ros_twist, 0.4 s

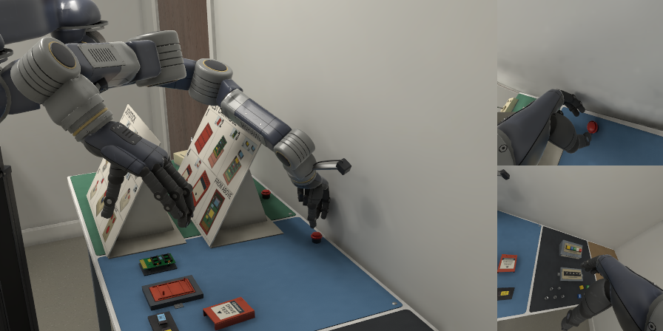R 392 -331 322, 0 0 -100, 100 0 0, 96, tips 15 -12 123, 21 106 124, 4 106 125, -13 107 122, -28 104 102. L 611 227 63, 0 0 -100, -26 -97 1, 40, tips 15 -20 124, 24 -74 125, 6 -75 126, -10 -40 66, -22 -39 60. Base. Camera 665 -1083 666, -15 93 -34, 99 15 -4

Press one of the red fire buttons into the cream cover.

right_twist: {linear: {x: 0.000, y: 0.000, z: 0.000}, angular: {x: 0.00, y: 0.00, z: 0.00}}
right_gripper: {position: 0.096}
right_thumb: {thumb_x: 0.000, thumb_y: 0.000, thumb_z: 0.000}
right_index: {index_x: 0.000, index_y: 0.000, index_z: 0.000}
right_middle: {middle_x: 0.000, middle_y: 0.000, middle_z: 0.000}
right_ring: {ring_x: 0.000, ring_y: 0.000, ring_z: 0.000}
right_little: {little_x: 0.000, little_y: 0.000, little_z: 0.000}
left_twist: {linear: {x: 0.000, y: 0.000, z: -0.027}, angular: {x: 0.00, y: 0.00, z: 0.00}}
left_gripper: {position: 0.040}
left_thumb: {thumb_x: 0.000, thumb_y: 0.000, thumb_z: 0.000}
left_index: {index_x: 0.000, index_y: 0.000, index_z: 0.000}
left_middle: {middle_x: 0.000, middle_y: 0.000, middle_z: 0.000}
left_ring: {ring_x: 0.000, ring_y: 0.000, ring_z: 0.000}
left_little: {little_x: 0.000, little_y: 0.000, little_z: 0.000}
cmd_vel: {linear: {x: 0.000, y: 0.000}, angular: {z: 0.000}}
